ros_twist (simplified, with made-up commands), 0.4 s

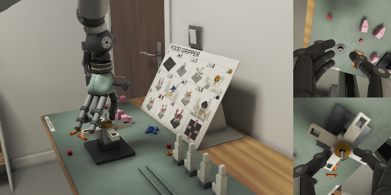R 431 1 116, 0 0 -100, -80 -60 0, 42, tips 0 -31 145, 23 101 130, 0 29 146, -23 103 129. L 501 295 179, 0 1 -100, 27 -96 -1, 28, tips 0 24 145, 23 -22 146, 0 -22 146, -23 -21 146. Base. Camera 172 -856 479, 40 86 -32, 90 -43 -4

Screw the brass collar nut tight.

right_twist: {linear: {x: 0.000, y: 0.001, z: 0.001}, angular: {x: 0.02, y: 0.00, z: 2.17}}
right_gripper: {position: 0.042}
right_thumb: {thumb_x: 0.000, thumb_y: 0.000, thumb_z: 0.000}
right_index: {index_x: 0.000, index_y: 0.000, index_z: 0.000}
right_middle: {middle_x: 0.000, middle_y: 0.000, middle_z: 0.000}
right_ring: {ring_x: 0.000, ring_y: 0.000, ring_z: 0.000}
left_twist: {linear: {x: 0.000, y: 0.000, z: 0.000}, angular: {x: 0.00, y: 0.00, z: 0.00}}
left_gripper: {position: 0.028}
left_thumb: {thumb_x: 0.000, thumb_y: 0.000, thumb_z: 0.000}
left_index: {index_x: 0.000, index_y: 0.000, index_z: 0.000}
left_middle: {middle_x: 0.000, middle_y: 0.000, middle_z: 0.000}
left_ring: {ring_x: 0.000, ring_y: 0.000, ring_z: 0.000}
cmd_vel: {linear: {x: 0.000, y: 0.000}, angular: {z: 0.000}}
